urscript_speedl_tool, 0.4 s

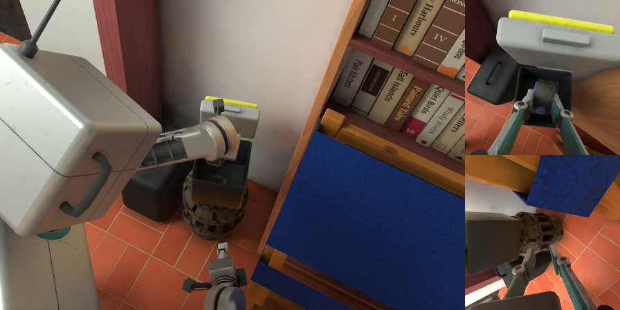R 104 1488 482, 4 73 68, 27 65 -71, 30. L 80 1333 714, 10 91 39, 97 0 -23, 31. Camera 1832, 7 88 46, 100 -8 0

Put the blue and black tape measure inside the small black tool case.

speedl(in_tool([0.000, 0.000, 0.000, 0.00, 0.00, 0.00]), a=5) # right
rq_move(202) # right
speedl(in_tool([0.004, 0.010, 0.007, 0.00, -0.09, -0.03]), a=5) # left
rq_move(255) # left
